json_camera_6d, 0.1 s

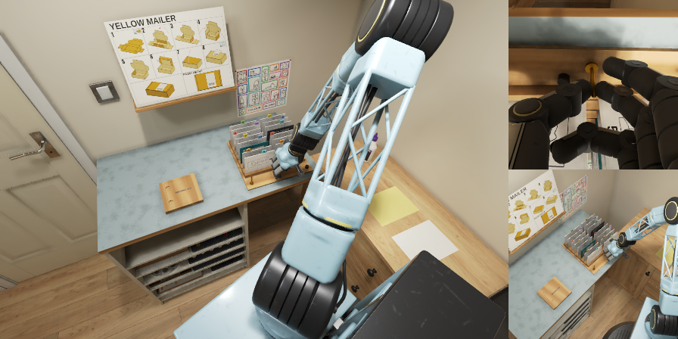R 122 -5 1124, -20 40 90, -92 23 -31, 1, tips 0 -13 176, 30 19 178, 0 11 178, -30 -25 119. Camera 906, 0 -65 -76
{"arm": {"position": [0.122, -0.005, 1.124], "rotation": [0.324, 0.890, -0.321, -0.924, 0.226, -0.308], "gripper": 0.001, "thumb": [0.000, -0.013, 0.176], "index": [0.030, 0.019, 0.178], "middle": [0.000, 0.011, 0.178], "ring": [-0.030, -0.025, 0.119]}}

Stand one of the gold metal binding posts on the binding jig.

{"arm": {"position": [0.120, -0.009, 1.118], "rotation": [0.325, 0.889, -0.322, -0.924, 0.226, -0.308], "gripper": 0.000, "thumb": [0.000, -0.008, 0.175], "index": [0.030, 0.018, 0.178], "middle": [0.000, 0.001, 0.174], "ring": [-0.030, -0.025, 0.119]}}
